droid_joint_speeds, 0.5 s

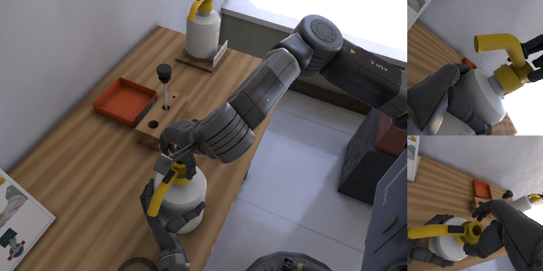R joints 110 -3 -93 80 -107 101 -73, 491 83 248, 0 0 -100, 89 -45 0, 60, tips 14 10 124, 24 84 125, 6 84 125, -10 39 64, -22 39 58. L joints 21 44 -34 104 126 -17 10, 488 95 132, 4 -100 0, -100 -4 -1, 96, tips 14 19 119, 21 -114 119, 4 -114 121, -13 -112 119, -28 -106 101. Torso joints 284. Base. Camera 299 421 821, 24 -58 -78, -89 -45 6

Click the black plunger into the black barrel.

[0.10, 0.26, 0.06, 0.01, 0.01, -0.11, -0.42, 0.38, 0.000, 0.000, 0.000, 0.000, 0.000, 0.000, 0.000, 0.000, 0.000, 0.000, 0.002, 0.002, 0.002, 0.000, 0.002, 0.01, 0.00, -0.01, 0.00, 0.00, 0.00, 0.00, 0.00, 0.000, 0.000, 0.000, 0.000, 0.000, 0.000, 0.003, 0.000, 0.000, 0.000, 0.000, 0.000, -0.003, -0.001, -0.001, 0.000, 0.000, 0.000, 0.000]
